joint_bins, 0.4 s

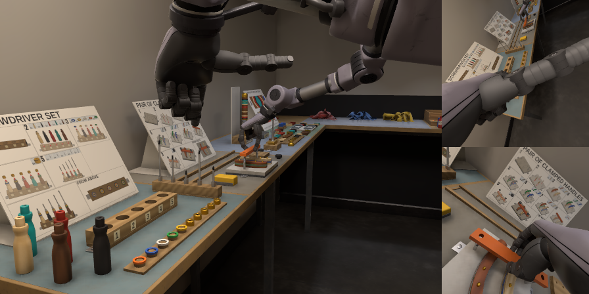R joints -5 56 63 -104 35 157, 439 -600 936, 0 0 -100, 98 -18 0, 18, tips 15 30 124, 22 63 125, 5 63 125, -12 42 56, -28 40 52. L joints 7 56 108 -102 87 138, 390 329 1122, -9 15 -99, -49 85 17, 76, tips 122 -1 32, 30 -143 97, 5 -40 64, -11 -38 59, -27 -36 55. Torso joints 763. Base. Camera 267 822 1196, 19 -96 -18, -98 -20 0

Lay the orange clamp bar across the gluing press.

128 125 124 131 125 122 9 128 128 128 128 127 127 128 127 127 128 129 127 128 128 128 128 128 128 128 128 128 202 128 128 128 128 128 128 128 128 128 128 128 128 128 128 128 128 128 128 128
